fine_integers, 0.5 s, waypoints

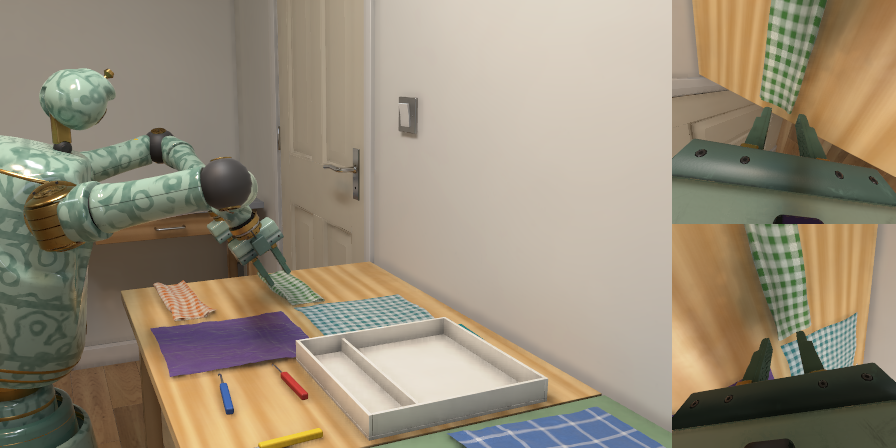R 575 -118 71, 51 1 -86, 86 0 51, 35. L 577 93 72, 51 0 -86, -86 0 -51, 35. Base. Camera 96 -1594 521, 38 90 -21, 92 -39 -1
57462,-11824,7077,19224,19224,5330,3493,57684,9294,7228,-19171,19166,-5320,3508,0,0,0

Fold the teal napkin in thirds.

57654,-11837,10391,21319,21365,1759,3493,57782,9243,10607,-21309,21334,-1806,3508,1,-1,1
